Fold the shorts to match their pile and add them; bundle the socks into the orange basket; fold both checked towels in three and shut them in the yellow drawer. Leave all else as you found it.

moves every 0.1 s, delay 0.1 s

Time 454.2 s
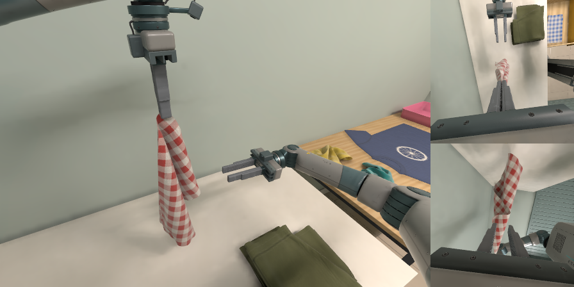C534 R505612366407500464536500407033e615598321 L468552353500600501538501408002e399505306 E491534

R493498495 L499499498500524500500
R494499495500501500500 L499499499500524500500
R493498496 L499499499500524500500e501504503
R493498495 L499499498500523500500e501496498
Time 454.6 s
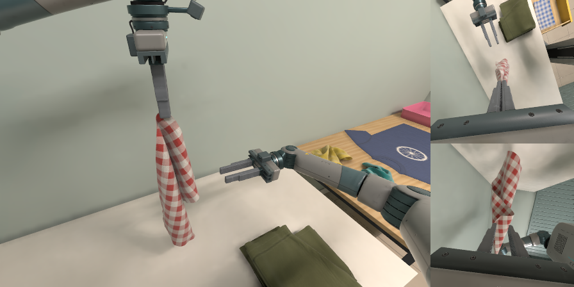C534 R503612365407500464536500407033e615598320 L468552353500600500510500401002e400507308 E491534

R493498495 L499499498500523500500
R493498494500501500500 L499499498500523500500e501500500
R493499495 L499499498500522500500
R493499496 L499500499500520500500
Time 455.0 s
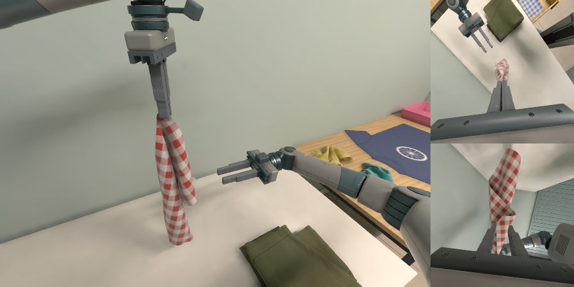C534 R501611364406500465535500406033e615598321 L468552353500600500486500401002e400506307 E491534

R494499497 L499499498500517500500
R495499497 L499499498500513500500
R497499497
hold
